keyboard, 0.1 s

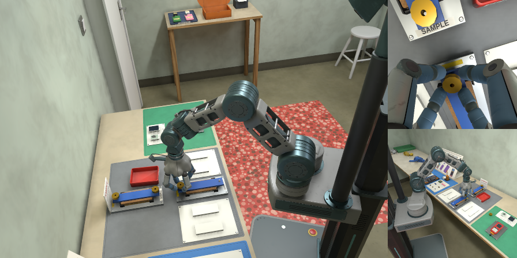R -128 950 850, 0 100 0, 82 0 57, 34, tips 0 -26 157, 26 0 157, 0 26 157, -26 0 157. Base. Camera 1004, -5 62 78, 100 8 0

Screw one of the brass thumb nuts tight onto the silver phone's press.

> q11
